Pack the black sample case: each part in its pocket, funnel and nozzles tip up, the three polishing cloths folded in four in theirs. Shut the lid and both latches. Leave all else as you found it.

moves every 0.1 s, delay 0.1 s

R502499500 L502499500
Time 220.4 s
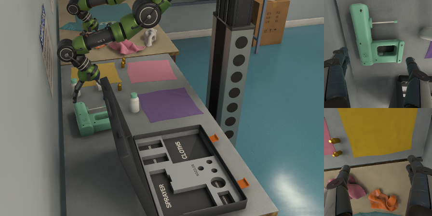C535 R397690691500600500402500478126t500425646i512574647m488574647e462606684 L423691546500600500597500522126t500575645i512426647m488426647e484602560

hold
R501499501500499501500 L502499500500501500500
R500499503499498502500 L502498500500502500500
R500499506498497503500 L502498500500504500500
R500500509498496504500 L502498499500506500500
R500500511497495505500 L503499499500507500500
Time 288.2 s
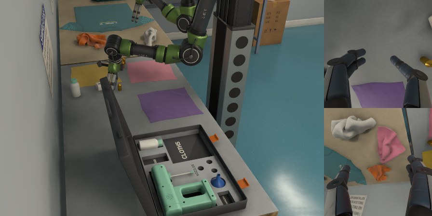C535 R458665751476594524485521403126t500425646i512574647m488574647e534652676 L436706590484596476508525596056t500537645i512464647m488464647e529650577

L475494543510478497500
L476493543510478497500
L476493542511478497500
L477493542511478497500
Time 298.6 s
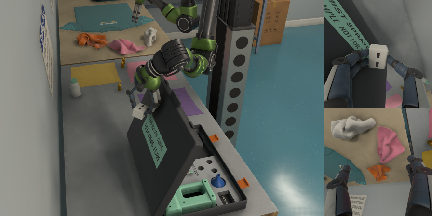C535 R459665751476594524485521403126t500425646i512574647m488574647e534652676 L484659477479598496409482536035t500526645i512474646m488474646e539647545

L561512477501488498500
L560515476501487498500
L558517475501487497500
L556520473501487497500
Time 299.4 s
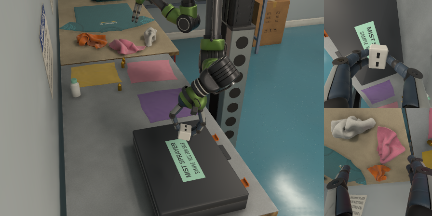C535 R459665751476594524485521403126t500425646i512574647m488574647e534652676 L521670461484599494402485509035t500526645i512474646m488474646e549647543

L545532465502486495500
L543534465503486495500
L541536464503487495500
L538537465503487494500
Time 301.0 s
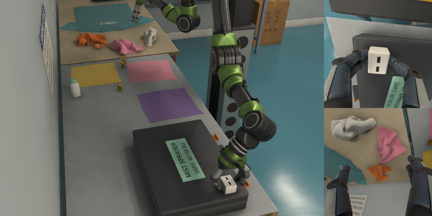C535 R459665752476594524485520403126t500425646i512574647m488574647e534652676 L553703432499600499404499473034t500526644i512475645m488475645e558635520

hold
hold
hold
L501516500
L501514500
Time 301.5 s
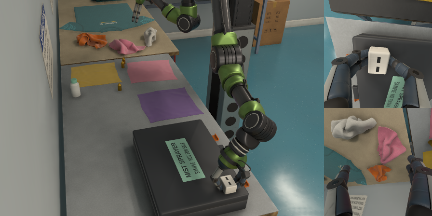C535 R459665752476594524485520403126t500425646i512574647m488574647e534652676 L553703432499600499404499473034t500526644i512475645m488475645e558634519

L501509500
L501503501
L501496500
L500489501
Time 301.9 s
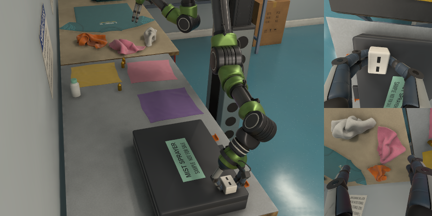C535 R459665751476594524485521403126t500425646i512574647m488574647e534652676 L553703432499600500404499473035t500526644i512475645m488475645e558635520

L500483501
L500478502
L500477503
L500478502
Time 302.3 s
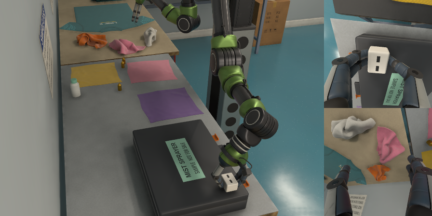C535 R459664750476594524485521403126t500425646i512574647m488574647e534652676 L553699431499600500404500473035t500526645i512474646m488474646e558636521

L500483501
L500488500
hold
hold
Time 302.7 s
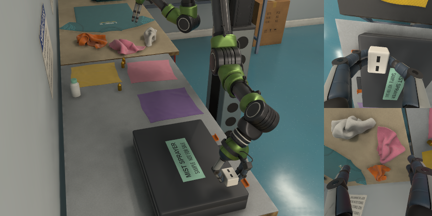C535 R459664751476594524485521403126t500425646i512574647m488574647e534652676 L553694431499600500404500473035t500526645i512474646m488474646e557636521

hold
hold
hold
L501499502
L500499503
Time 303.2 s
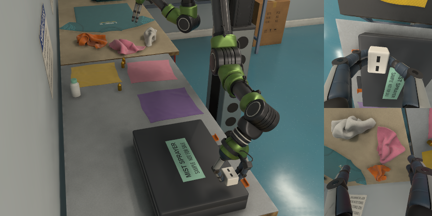C535 R459664751476594524485521403126t500425646i512574647m488574647e534652676 L553693431499600500404500473035t500526645i512474646m488474646e557636521

hold
hold
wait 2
L498499504
L496498507500501500500
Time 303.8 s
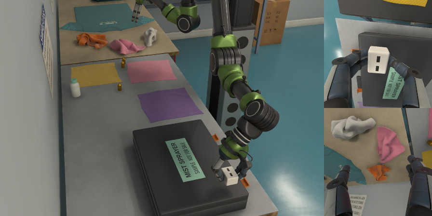C535 R459664751476594524485521403126t500425646i512574647m488574647e534652676 L553693432499600500404500473035t500526645i512474646m488474646e557636522

L491498514500503500500
L486498520500506500500
L480499528500508500500
L475499534500510500500
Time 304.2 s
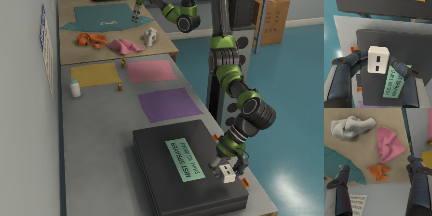C535 R459664751476594524485521403126t500425646i512574647m488574647e534652676 L550693435500600500403500475035t500526645i512474646m488474646e556638525

L470499541500512500500
L466498546500513500500
L463498549500514500500
L462498551500514500500
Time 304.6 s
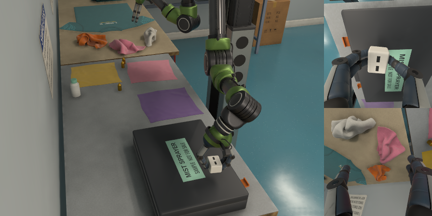C535 R459664751476594524485521403126t500425646i512574647m488574647e534652676 L541693446500600500401500487035t500526645i512474646m488474646e552644535

L462498551500514500500
L463498551500514500500
L463498551500515500500
L462499551501515501500
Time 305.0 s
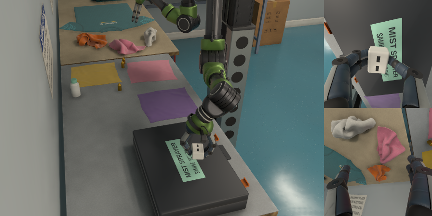C535 R459664751476594524485521403126t500425646i512574647m488574647e534652676 L528693462500600499400500503035t500526645i512474646m488474646e549649547

L462499551501515501500
L463499551501515501500
L464499551500516500500
L465500552500516500500
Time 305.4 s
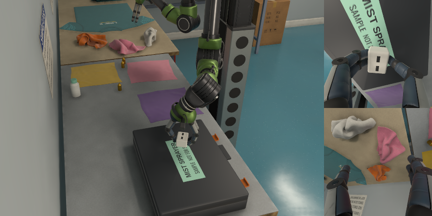C535 R459665751476594524485521403126t500425646i512574647m488574647e534652676 L516692478500600500402500519035t500526645i512474646m488474646e547651559

L466500553500517500500
L467501553501518501500
L468502553501519501500
L469502554501520501500
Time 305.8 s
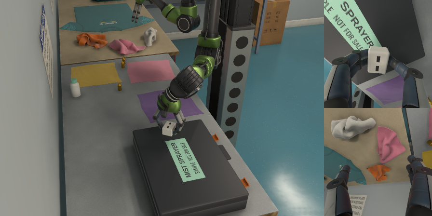C535 R458665751476594524485521403126t500425646i512574647m488574647e534652676 L504693494501600499407501537035t500526645i512474646m488474646e548652568

L469502554500521500500
L470502554500521500500
L471503553501520500500
L472505551501519501500
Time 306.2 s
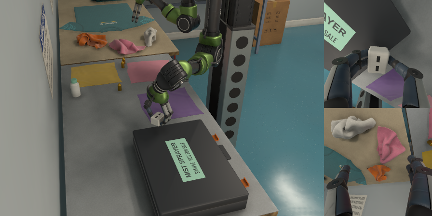C535 R459665751476594524485521403126t500425646i512574647m488574647e534652676 L493693511501600499418501557035t500526645i512474646m488474646e550653575

L475509546501518501500
L478512540501516501500
L483517532501514501500
L487522525501511501500
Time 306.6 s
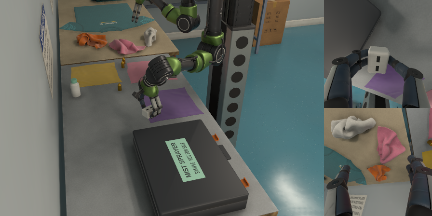C535 R458665751476594524485521403126t500425646i512574647m488574647e534652676 L484696526500600499431501573035t500526645i512474646m488474646e553652578

L492528518500508500500
L495531512500506500500
L498532508500505500500
L499530505
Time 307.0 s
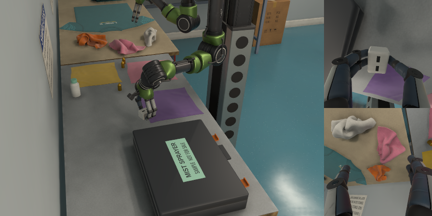C535 R458665751476594524485521403126t500425646i512574647m488574647e534652676 L481704533501600500439501579035t500526645i512474646m488474646e554652578

L500527504500503501500
L500524502
L501520502
L501517501
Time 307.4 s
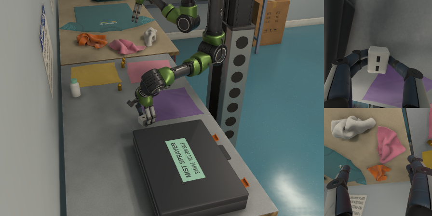C535 R458665751476594524485521403126t500425646i512574647m488574647e534652676 L480714534500600500442500582035t500526645i512474646m488474646e554652578

L501513501
L501511500
L501508500
L501507500
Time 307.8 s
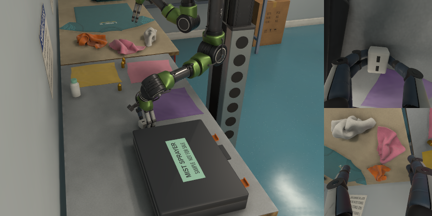C535 R458665751476594524485521403126t500425646i512574647m488574647e534652676 L480719535500600500442500582035t500526645i512474646m488474646e554652578

hold
L501503500
hold
hold
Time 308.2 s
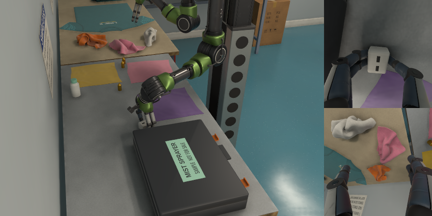C535 R458665751476594524485521403126t500425646i512574647m488574647e534652676 L480720535500600500442500582035t500526645i512474646m488474646e553652578

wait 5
L501499499
hold
hold
L501500500
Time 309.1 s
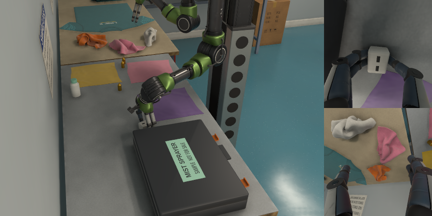C535 R458665751476594524485521403126t500425646i512574647m488574647e534652676 L480721534500600500442500582035t500526645i512474646m488474646e553652578

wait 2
Lt500493499i500507499m500507499
Lt500499500i500501500m500501500
Lt500501500i500499500m500499500
Lt500502500i500497500m500497500
Lt500503500i500496500m500496500
Lt500503500i500496500m500496500
Lt500504500
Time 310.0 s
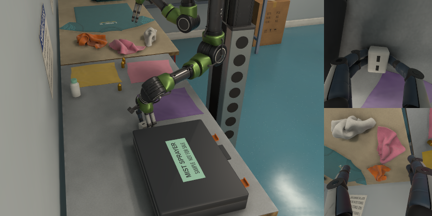C535 R458665751476594524485521403126t500425646i512574647m488574647e534652676 L480721534500600500442500582041t500529645i512471646m488471646e553652578

Li500498500m500498500
Lt500503500
Li500499500m500499500
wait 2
L501498500i500499500
L501495500
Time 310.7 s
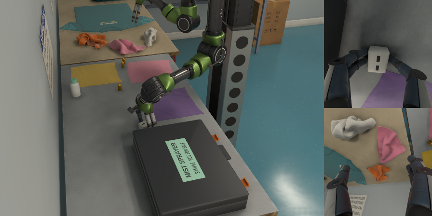C535 R458665751476594524485521403126t500425646i512574647m488574647e534652676 L480721534500600500442500582049t500534645i512468646m488468646e553652578

L501491501
L501486501
L501481501500501500500
L501476500499502500500
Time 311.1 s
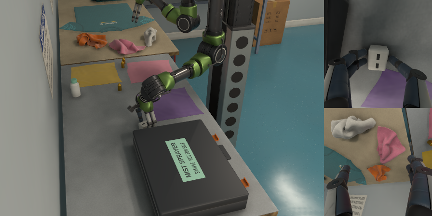C535 R458665751476594524485521403126t500425646i512574647m488574647e534652676 L480719535500600500442500582049t500534645i512467646m488468646e554652578

L503471498497503501500
L504467496495505502500
L507466492492507503500
L511466487489509503500
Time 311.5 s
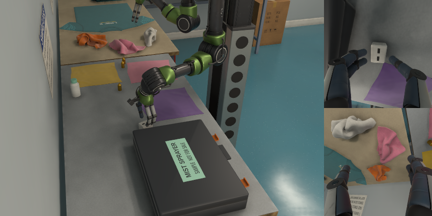C535 R458665751476594524485521403126t500425646i512574647m488574647e534652676 L481710534499600497445502583049t500534645i512467646m488468646e555652579

L515468480486511504500
L518471473484513504500
L522474466482515504500
L526478461481515504500
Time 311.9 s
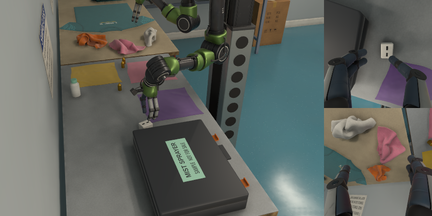C535 R458665751476594524485521403126t500425646i512574647m488574647e534652676 L484700528493598484454512588049t500534645i512467646m488468646e557652582

L530483456481516504500
L533486452481516503500
L537490451481516502500
L540492451481516501500
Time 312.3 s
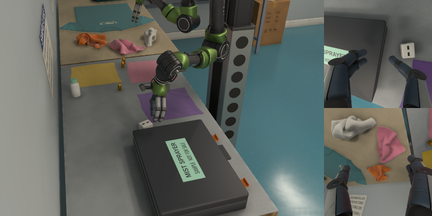C535 R459665751476594524485521403126t500425646i512574647m488574647e534652676 L493694514484593466469528591049t500534645i512467646m488468646e558651586

L544494453481516500500
L547495455481516499500
L549496460481516498500
L551496464481516497500
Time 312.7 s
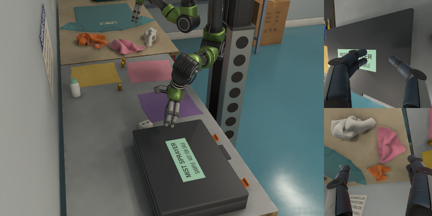C535 R459665751476594524485521403126t500425646i512574647m488574647e534652676 L506691499476584451485546587049t500534645i512467646m488468646e556651589

L552496470481516495500
L552495476481515494500
L551496481481515493500
L550496486480514493500
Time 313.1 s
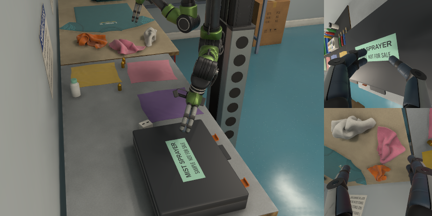C535 R459665751476594524485521403126t500425646i512574647m488574647e534652676 L522690488469574440502564577049t500534645i512467646m488468646e552651592

L548497490480514492500
L547498494480513491500
L544499496480512491500
L543502498480511490500
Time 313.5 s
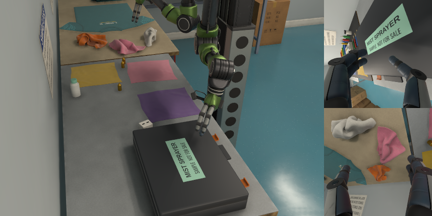C535 R459665751476594524485521403126t500425646i512574647m488574647e534652676 L537688484463562431519578560049t500534645i512467646m488468646e548650597

L540506499480511490500
L538510501481510489500
L534514501483509489500
L530518502486508490500
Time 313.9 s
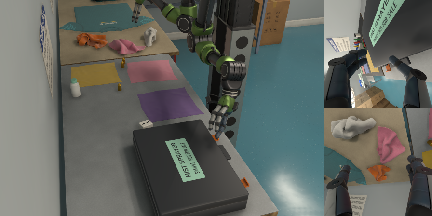C535 R459665751476594524485521403126t500425646i512574647m488574647e534652676 L550689484460551424534586539049t500534645i512467646m488468646e541648601

L524521500489506492500
L519523499491504494500
L513524497494502496500
L509523496
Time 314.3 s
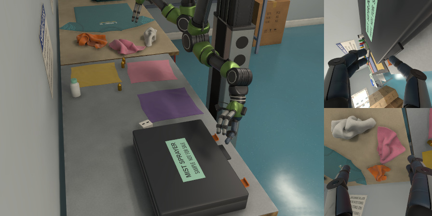C535 R459665751476594524485521403126t500425646i512574647m488574647e534652676 L558695484458544421545586524049t500534645i512467646m488468646e537648601

L505522495
L503520495
L502517496
L502514496500500500500
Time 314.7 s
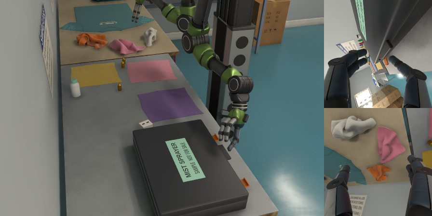C535 R459665751476594524485521403126t500425646i512574647m488574647e534652676 L560702483458542420546586521049t500534645i512467646m488468646e537648599

L502510497
L501507498
hold
hold
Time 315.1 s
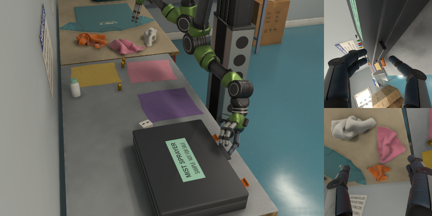C535 R459665751476594524485521403126t500425646i512574647m488574647e534652676 L561706482458542420546586521049t500534645i512467646m488468646e538649597

hold
hold
L500500499t500492500i500508500m500508500
L499500498t500489500i500511500m500511500
L497501497t500489500i500511500m500510500
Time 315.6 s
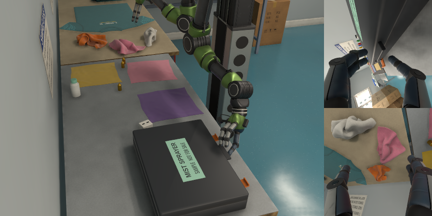C535 R459665751476594524485521403126t500425646i512574647m488574647e534652676 L560706481458542420546586521042t500530645i512471646m488471646e538649597

L495502496t500497500i500503500m500502500
L493502495t500498500i500502500m500502500
L492502494t500497500i500502500m500502500
L492502494t500490497i500507498m500508498
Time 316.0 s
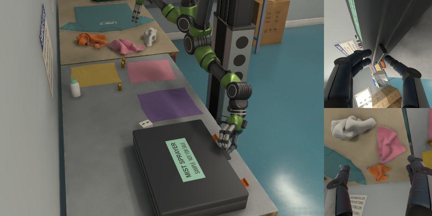C535 R459665751476594524485521403126t500425646i512574647m488574647e534652676 L559707480458542420547586521029t500523645i512478646m488477646e539649597

L493502494t500498500i500501500m500501500
L495501495t500494498i500505499m500505499
L497500496t500503501i500498501m500498501
L498500498t500504501
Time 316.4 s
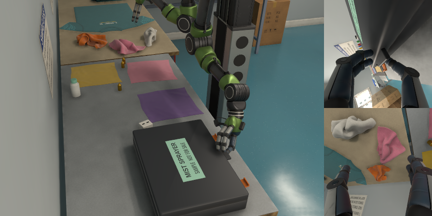C535 R459665751476594524485521403126t500425646i512574647m488574647e534652676 L557708478458542420546586521019t500518644i512482645m488482645e540649597

Lt500505502i500497501
Lt500502501
hold
Lt500499499
hold
Lt500499500
L500499500500500499500
L500497500
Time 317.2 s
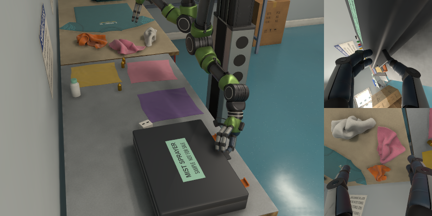C535 R459665751476594524485521403126t500425646i512574647m488574647e534652676 L556708478458542420546586521025t500522645i512479646m488480646e541649597

L500494500499501499500
L500490500499501498500
L499486499499502498500
L499482499499502497500
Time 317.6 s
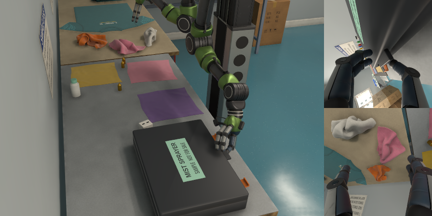C535 R459665751476594524485521403126t500425646i512574647m488574647e534652676 L556706478458543420548585520026t500523646i512479646m488480646e541649597

L498478500499502496500t500498499
L497475500498503495500
L496473499498503495500t500497499
L495472499498504495500
